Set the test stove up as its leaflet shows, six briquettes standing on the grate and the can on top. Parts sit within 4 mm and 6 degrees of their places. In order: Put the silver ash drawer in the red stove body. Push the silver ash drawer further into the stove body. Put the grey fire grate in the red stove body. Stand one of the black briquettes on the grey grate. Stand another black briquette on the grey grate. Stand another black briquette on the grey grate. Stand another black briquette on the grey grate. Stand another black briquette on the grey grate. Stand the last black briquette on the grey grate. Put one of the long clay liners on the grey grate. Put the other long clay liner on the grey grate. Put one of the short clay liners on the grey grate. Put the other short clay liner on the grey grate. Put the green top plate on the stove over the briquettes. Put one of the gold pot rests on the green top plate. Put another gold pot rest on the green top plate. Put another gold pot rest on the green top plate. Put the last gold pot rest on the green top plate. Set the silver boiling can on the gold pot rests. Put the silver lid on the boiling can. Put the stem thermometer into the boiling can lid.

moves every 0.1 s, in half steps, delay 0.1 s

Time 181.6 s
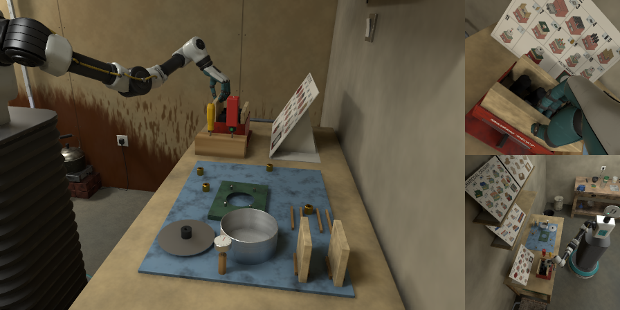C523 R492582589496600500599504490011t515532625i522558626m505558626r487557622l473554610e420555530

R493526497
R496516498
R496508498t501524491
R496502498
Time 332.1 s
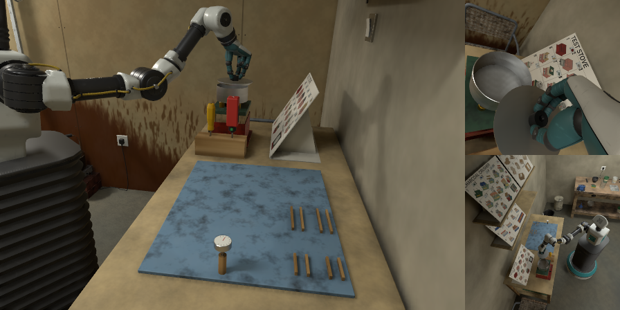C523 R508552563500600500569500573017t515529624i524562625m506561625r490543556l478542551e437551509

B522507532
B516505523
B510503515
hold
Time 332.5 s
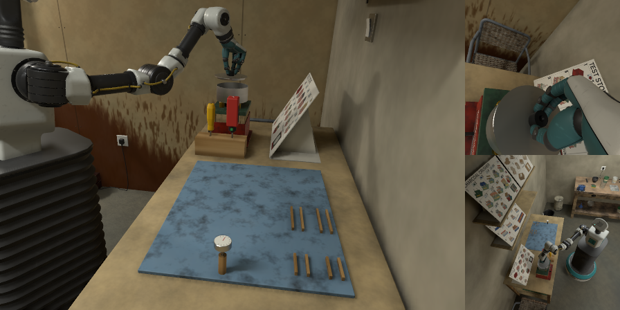C523 R503552587500600500562500578017t515529624i524562625m506561625r490543556l478542551e438551528

hold
hold
hold
hold
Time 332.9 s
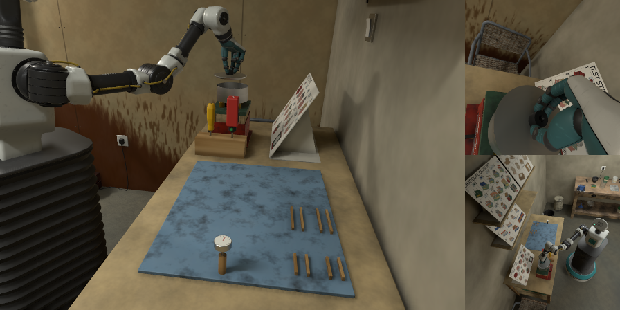C523 R503551587500600501562500579017t515529624i524562625m506561625r490543556l478542551e439551530

hold
hold
hold
hold
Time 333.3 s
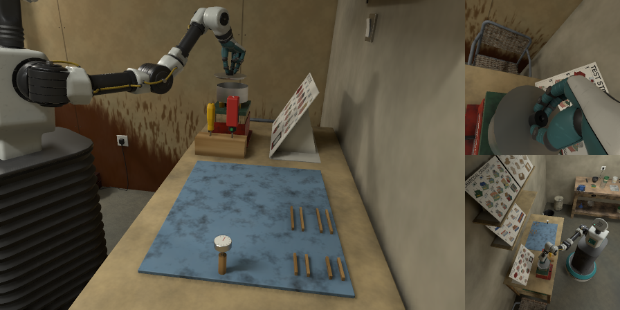C523 R503552588500600500562500579017t515529624i524562625m506561625r490543556l478542551e438551530

hold
hold
R505506497501500497500
R513518494502502496500
R511524495
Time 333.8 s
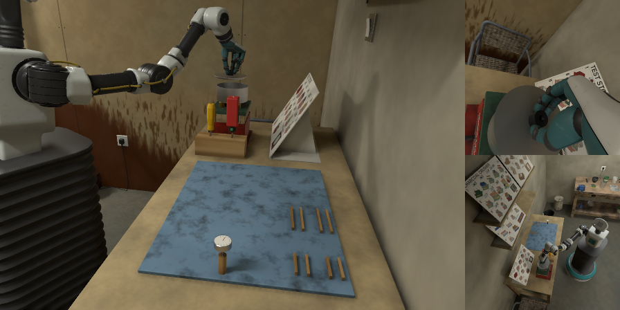C523 R504552587500600501562499579017t515529624i524562625m506561625r490543556l478542551e439552530

R503520498
R497510499
hold
hold
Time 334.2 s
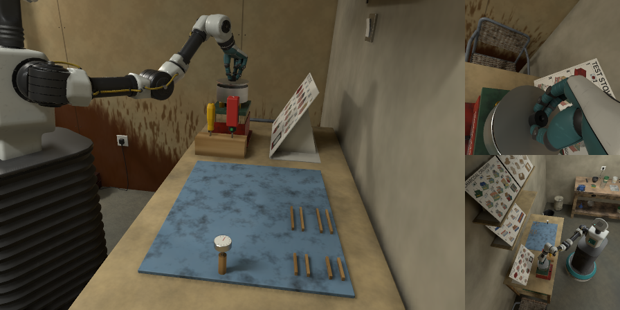C523 R506558587501600501562498578017t515529624i524562625m506561625r490543556l478542551e439556529

hold
R494504499
R496512501
R496516501
R497510499
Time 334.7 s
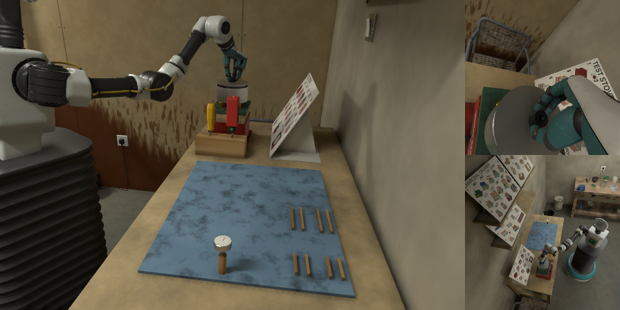C523 R506559587501600501562498578017t515529624i524562625m506561625r490543556l478542551e439557529

R497506499
R496504498
hold
hold
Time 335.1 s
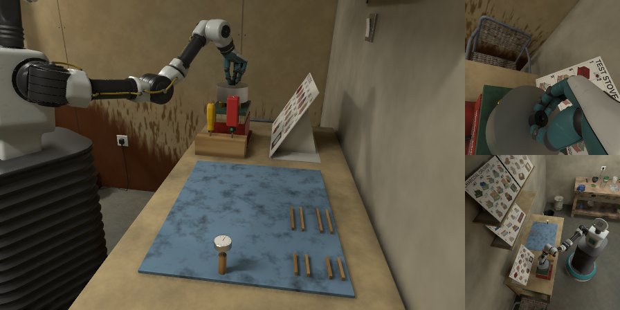C523 R506562587501600501562498578017t515529624i524562625m506561625r490543556l478542551e439559529

R497498499
hold
Rt500510498i499493498m500496499
Rt500503499i500498499m500499499
Rt500499500i500501500m500501500
Rt500497500i500504500m500503500
Rt500495500i500505500m500505500
Rt500492500i500509500m500511500r500498503l500498504
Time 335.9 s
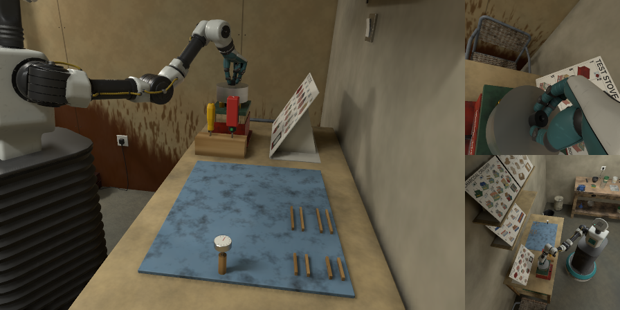C523 R506562587501600501562498578021t515527624i524564625m506563625r490543556l478542551e439559529

Rt500495500m500508500r500497504l500499503
Rr500498507l501498506
R496492501i500501500
R497478499r500500504l500500503
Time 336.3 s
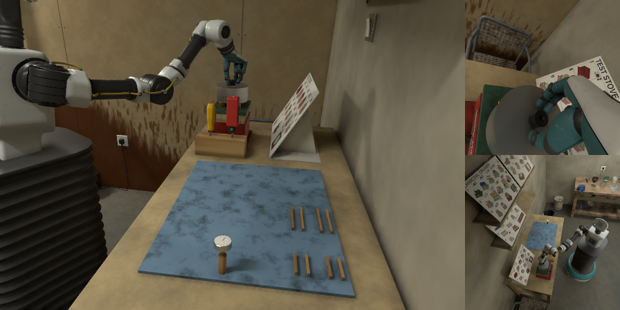C523 R506562587501600501562498578036t515521624i524572625m506572625r490540560l478540554e439560529

R497460495500498500500r500500502l500500502
R504452478500496500500r500500502l500500502
R511454456500492500500r500500502
R522466434500488500500
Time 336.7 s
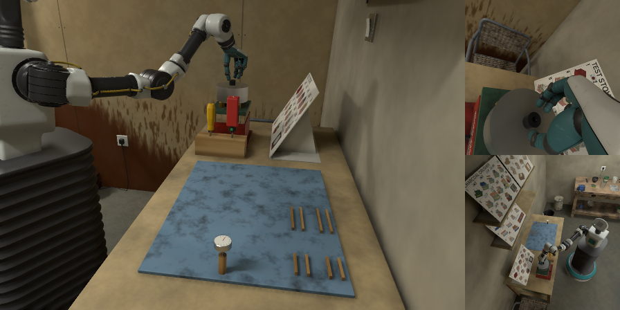C523 R506556585501600501561498579036t515521624i524572625m506572625r490540565l478540558e440555528

R528480420500486500500
R526490421498488501500
R519492436498488501500
R512492453
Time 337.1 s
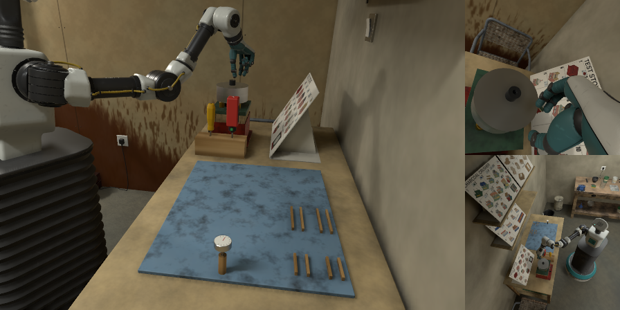C523 R512552570501600501554499584036t515521624i524572625m506572625r490540566l478540559e447555520

R507496468500494500500
R501498484
hold
R497496499
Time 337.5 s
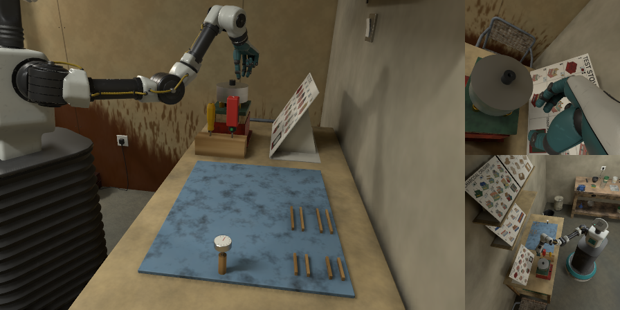C523 R514551563501600501550499587036t515521624i524572625m506572625r490540566l478540559e451556515

hold
hold
B496497494
B489493484
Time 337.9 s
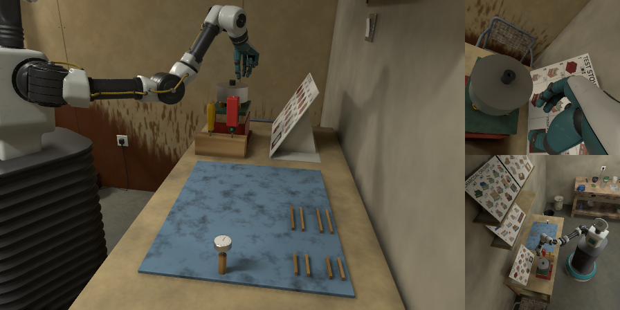C523 R515551563500600501550499587036t515521624i524572625m506572625r490540566l478540559e451555515

B481489472
B474484461
B468480452
B462478445
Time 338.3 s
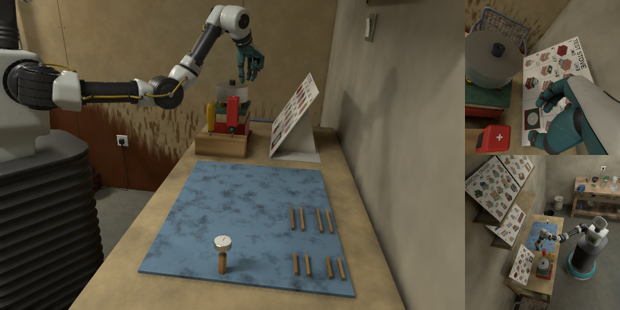C523 R519551541500600501557499582036t515521624i524572625m506572625r490540566l478540559e452556497

B458476439
B456474436
B456474435
B456475435
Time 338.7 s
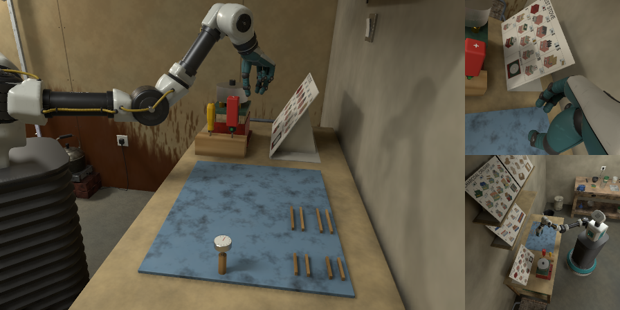C523 R522551487501600501570499571036t515521624i524572625m506572625r490540566l478540559e448556457

B458476438
B462478444
B466480451
B473483460
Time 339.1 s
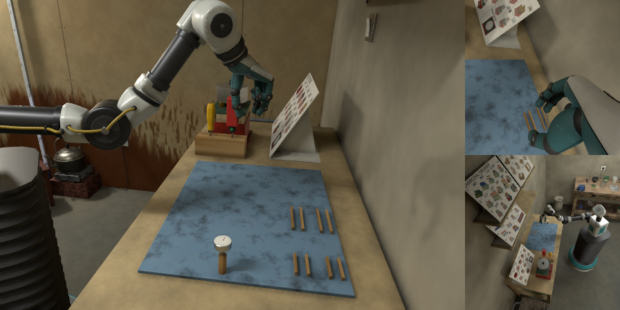C523 R514551432501600501582499557036t515521624i524572625m506572625r490540566l478540559e437555417

B479487469
B487492480
hold
hold
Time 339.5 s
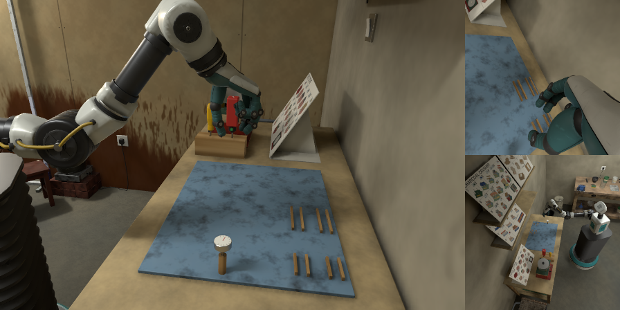C523 R506551405501600501588499548036t515521624i524572625m506572625r490540566l478540559e428555398

hold
hold
R493494493
hold
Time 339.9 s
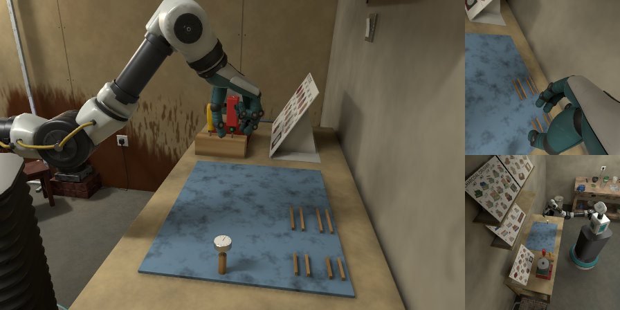C523 R507552406501600500588499548036t515521624i524572625m506572625r490540566l478540559e428555397

hold
hold
hold
hold
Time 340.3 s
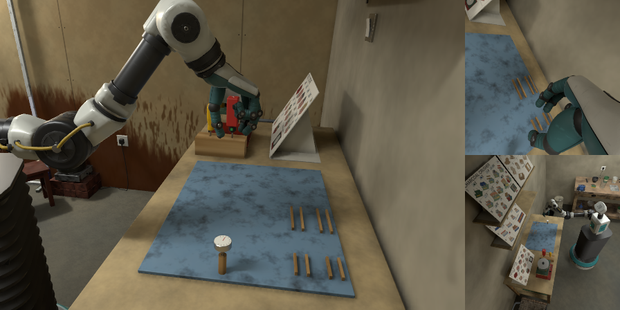C523 R507551405501600501588499548036t515521624i524572625m506572625r490540566l478540559e428556397

hold
R494504480500496500500t500493500i500507500m500507500
R491516458500492500500
R486540441500488500500
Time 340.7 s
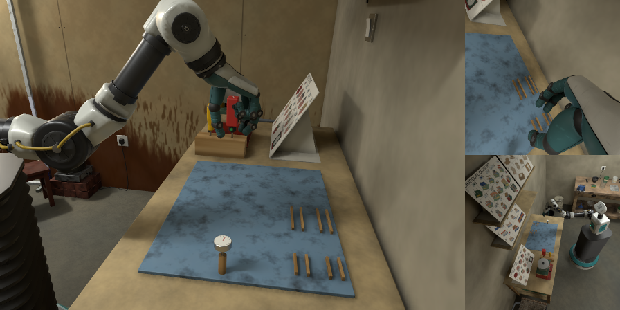C523 R506552403501600500587499549038t515520624i524573625m506573625r490540566l478540559e428556396

R486560437500486500500t500498500
R488576440500486500500
R489584445500488500500
R488594455498490501500
